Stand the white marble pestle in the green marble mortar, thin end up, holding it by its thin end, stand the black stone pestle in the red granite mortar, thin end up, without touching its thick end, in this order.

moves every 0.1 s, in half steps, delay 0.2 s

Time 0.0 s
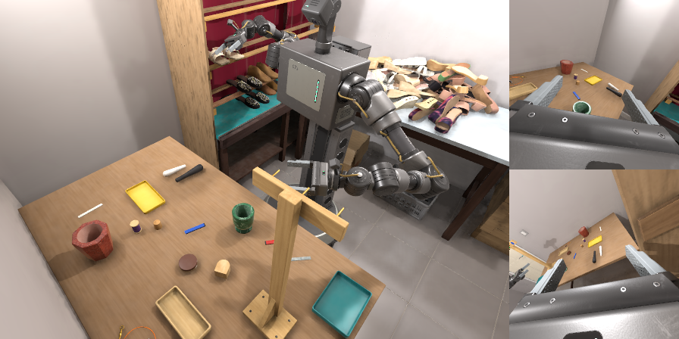C542 R459623615442529424432535565110e553634688 L525653415402507520520498598110e649667422

hold
B496500504
B486500513
B473499525
L509496505 B460499536
R509496505 L511494506 B450498544
L507496504 B443497552
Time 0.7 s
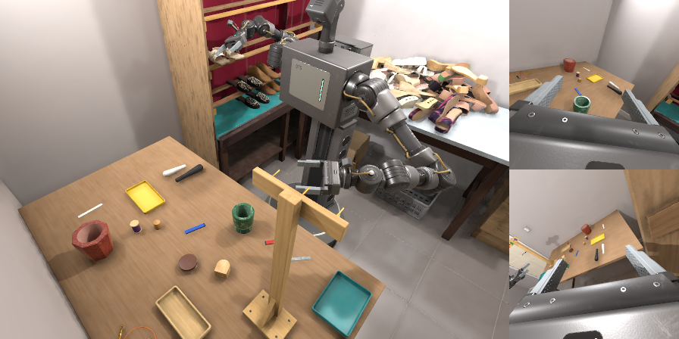C542 R462624612446529421429535561110e553634690 L538653416401507515515498599110e659667429

B440497555
B438497554
B442497551
B448498548
B457498538
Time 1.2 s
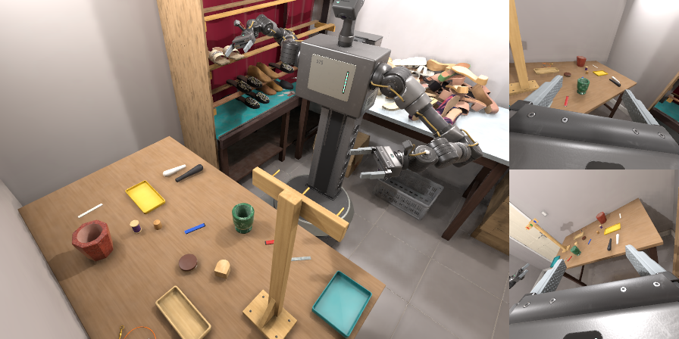C542 R477623610462529412418535546110e550634703 L591653433400507495495498600110e705667466

B468499528
L494502495 B482499515
R496502498 L491504495 B496500505
L492504494 B508500504
B519500510
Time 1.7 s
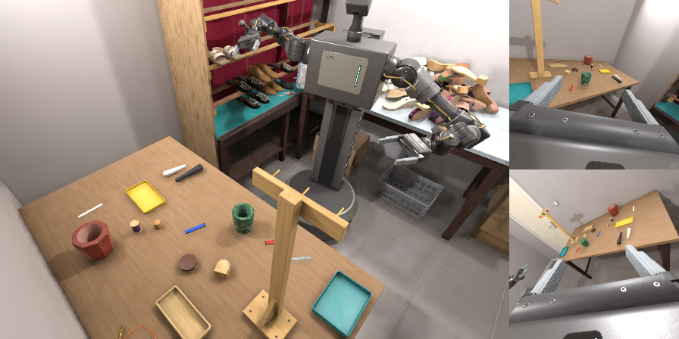C542 R486623610472529408414535537110e547634711 L618652446402507484484498599110e731667496

B528500517
B537501523
R497502494 L500502496 B544501527
B552501530
R498500495 B557502532
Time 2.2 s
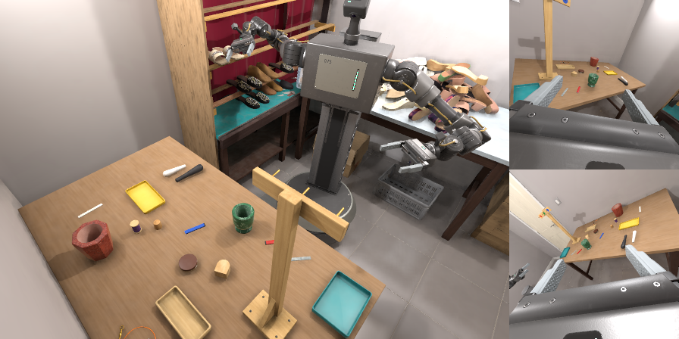C542 R478623591477529407412535532110e537634698 L618652434403507479479498598110e729667491

B563502536
R500500496 L501502498 B567502537
B568502537
B567502539
B567502538
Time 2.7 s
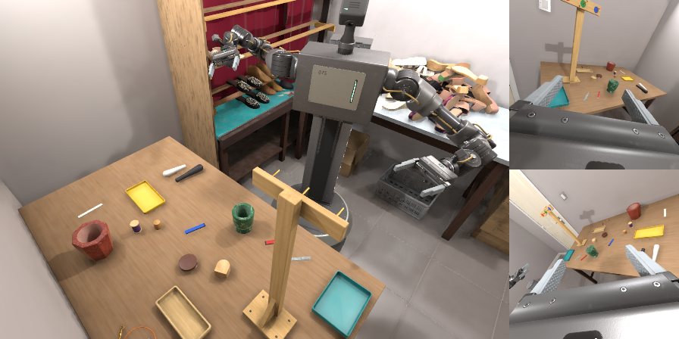C542 R463623543489529405409535521110e508634659 L622653406406507466466498594110e725667478

B566502537
B562502534
B556502531
B549502527
R503498508 B542501523
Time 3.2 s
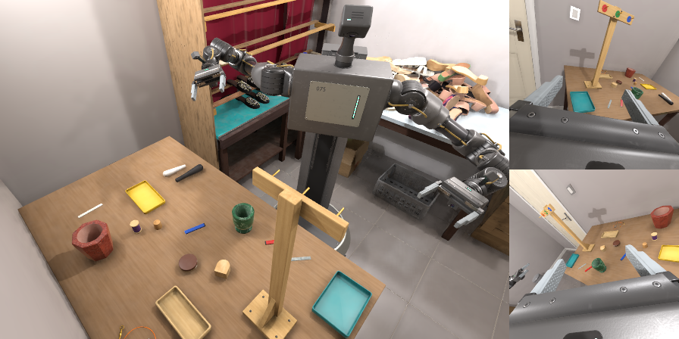C542 R454624491503529404407535508110e483634612 L631653377412507454454498589110e723667463

B534501518
L498498504 B525501514
R500498504 B515501508
R501498507
hold
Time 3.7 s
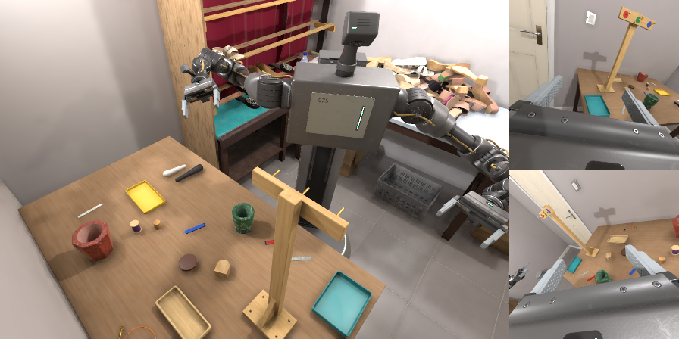C542 R453624462510529405406535501110e471634582 L638653362415507447447498585110e723667454

hold
hold
hold
R479516505e499514497
R455532517503502499500e497524494
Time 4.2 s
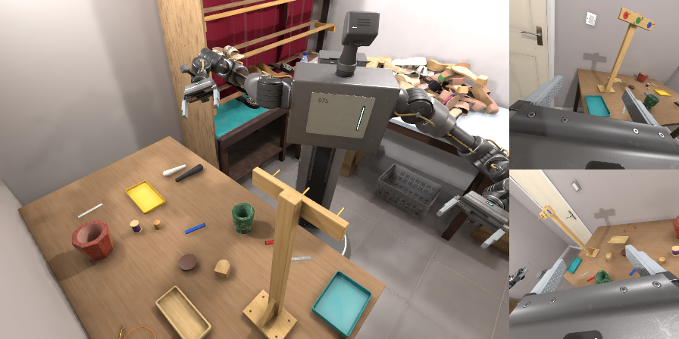C542 R453623463510529405406535501110e471634581 L638653362415507447447498585110e723667453

R430550531510506498500e493526492
R414562534517510498500e480532483
R410572539524514497500e466534473
R409572540529516497460e466516475
R411574546533520497460e474478489
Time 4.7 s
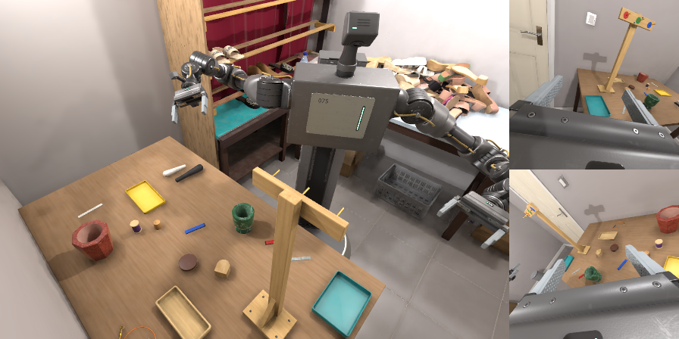C542 R438634469506536407407536507110e469640579 L638653362415507447447498585110e723667453

R412576547535520498460
R417578551536522496460
R423580552538522497460
R434582553538522497469
R444582554538522497500
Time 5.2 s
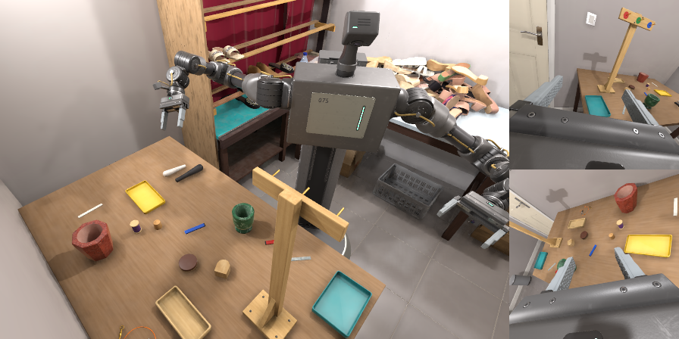C542 R417653480494559420411534531070e463636576 L638653362415507447447498585110e723667453

R461580554538522497500e488476494
R475580552538522497500e489476494
R487578550536522496500e494460499
R496578550536522496500e493452501
R506576548536522496500
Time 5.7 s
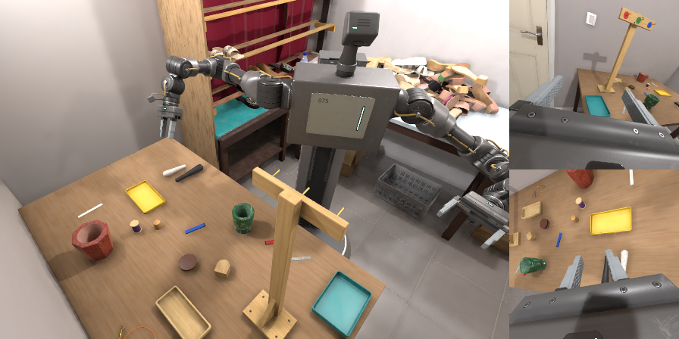C542 R407673493484581444420523555042e460628575 L638653362415507447447498585110e723667453

R512576547536520496500
R516584547536520496500
R520588544533518497500e480488487
R523582539523514499500e489490492
R521568529513508500500e496502498
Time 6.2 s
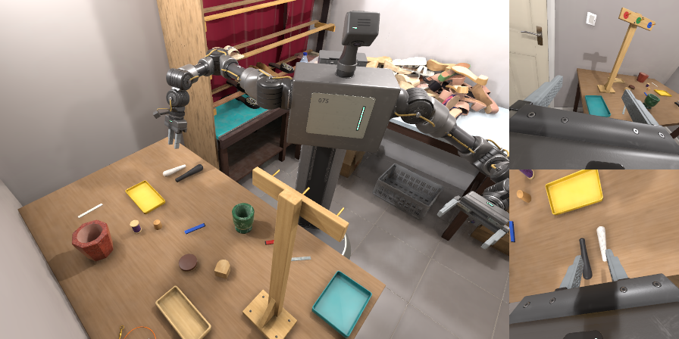C542 R409693505480594474432506573042e457620573 L638653362415507447447498585110e723667453

R514540516e500508500
hold
R502502501501500498500
hold
hold
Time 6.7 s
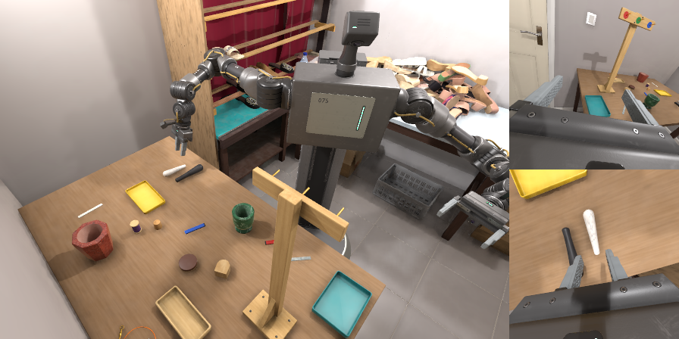C542 R412705510479596483436500577042e456621572 L638653362415507447447498585110e723667453

R497518501
R494540499
R491562495
R489574494e492548494
R490576493
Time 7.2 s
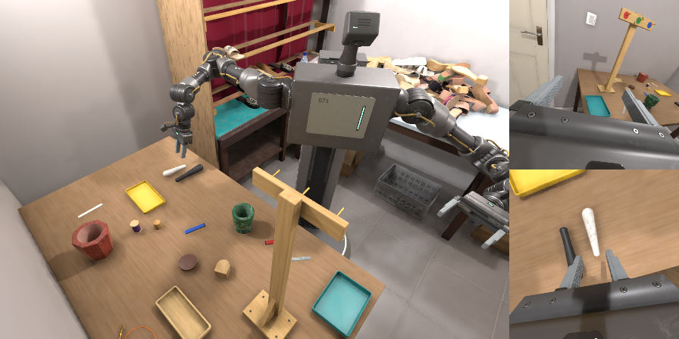C542 R412710510480597483436500577042e455622571 L638653362415507447447498585110e723667453

R492568494
R494554495
R495538497
R496520498
hold
